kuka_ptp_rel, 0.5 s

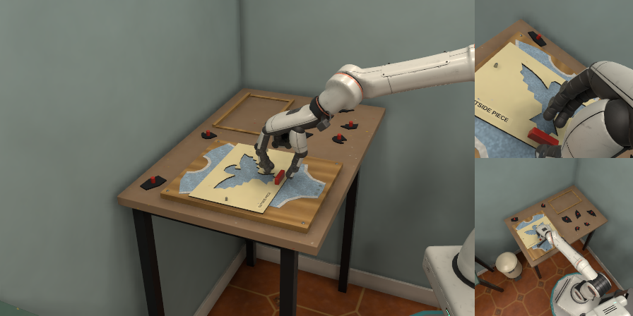R joints 21 -10 118 -15 34 1, 570 -182 60, 9 -3 -99, 89 -44 10, 38, tips 21 37 177, 33 96 178, 9 96 178, -14 58 86, -31 57 77. Torso joints 301. Base. Camera 651 978 745, 2 -87 -49, -100 -1 -3

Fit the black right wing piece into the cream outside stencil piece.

PTP_REL {A1 0.10, A2 -0.71, A3 -2.34, A4 -0.31, A5 3.53, A6 -1.73}
GRIP(40.5)
SET_ring({ring_x 0.1, ring_y -0.1, ring_z 5.0})
SET_little({little_x -0.3, little_y 1.6, little_z 5.1})
